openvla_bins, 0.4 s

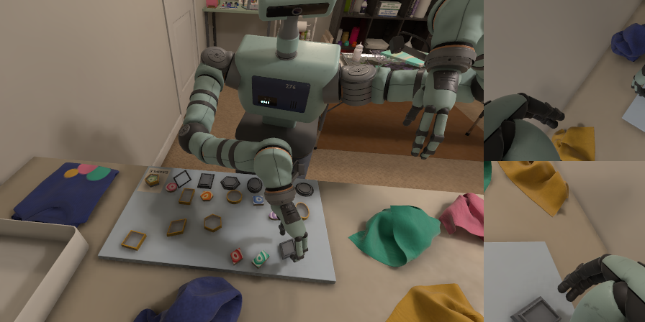R 109 187 564, -3 75 66, 39 62 -68, 48, tips 13 9 105, 18 69 105, 3 70 105. L 313 -47 451, -3 75 66, 28 -63 72, 81, tips 13 10 103, 18 -89 104, 3 -90 105. Base. Camera 560, 2 -75 -66

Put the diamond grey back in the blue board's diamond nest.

128 136 135 126 130 128 152 128 128 128 128 128 128 128 128 128 128 128 128 128 128 128 255 128 128 128 128 128 128 128 128 128 128 128 128
